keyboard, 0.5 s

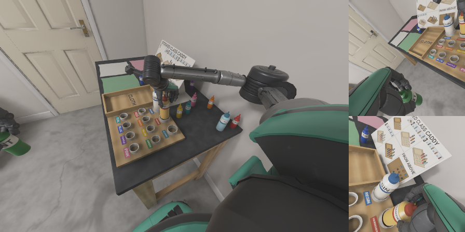R -23 347 431, 2 100 0, 40 -1 91, 39, tips 15 19 124, 21 73 126, 4 73 125, -12 67 122, -28 69 109. L -362 239 144, 0 100 1, 16 1 -99, 24, tips 15 -26 125, 21 -64 126, 4 -65 125, -12 -59 122, -28 -61 109. Base. Head -35 40. Camera 485, 5 71 70, 100 -7 0

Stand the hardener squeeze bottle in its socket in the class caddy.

R> d1 f20 x15 thumb -2 -1 1 L> x15
